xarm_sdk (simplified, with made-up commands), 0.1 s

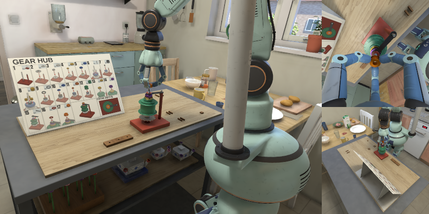R 320 125 195, 1 1 -100, -100 -3 -1, 22, tips 0 -20 133, 16 9 132, -16 8 133. Base. Camera -295 715 466, 62 -68 -39, -71 -70 8
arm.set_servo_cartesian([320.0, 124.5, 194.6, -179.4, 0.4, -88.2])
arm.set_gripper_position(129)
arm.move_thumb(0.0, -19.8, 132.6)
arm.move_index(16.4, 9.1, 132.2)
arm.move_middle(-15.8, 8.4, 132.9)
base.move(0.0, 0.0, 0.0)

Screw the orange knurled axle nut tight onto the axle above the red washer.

arm.set_servo_cartesian([319.9, 123.5, 192.6, -179.4, 0.4, -88.2])
arm.set_gripper_position(40)
arm.move_thumb(0.0, -13.0, 129.3)
arm.move_index(7.9, 3.9, 126.1)
arm.move_middle(-5.7, 3.2, 126.7)
base.move(0.1, 0.0, 0.0)
